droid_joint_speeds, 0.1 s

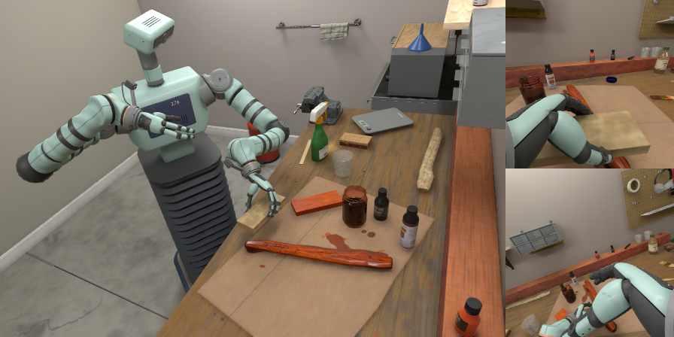R joints 79 61 -38 114 -114 62 -101, 470 -24 395, -9 88 -47, 100 7 -6, 81, tips 13 -10 103, 18 89 104, 3 90 105. L joints 49 32 -38 103 41 -93 137, 598 95 115, 44 -52 -73, -77 -64 0, 59, tips 13 -4 105, 18 -74 105, 4 -77 105. Torso joints 291. Camera 1293 -166 783, -77 29 -57, 45 88 -15

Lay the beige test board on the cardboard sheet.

[0.01, 0.00, 0.01, 0.00, 0.01, 0.01, 0.00, 0.00, 0.000, 0.000, 0.000, 0.000, 0.000, 0.000, 0.000, 0.000, 0.000, 0.46, -0.53, -0.27, -0.95, -0.32, 0.39, -0.02, 0.45, 0.000, 0.000, 0.000, 0.000, 0.000, 0.000, 0.000, 0.000, 0.000, -0.005]
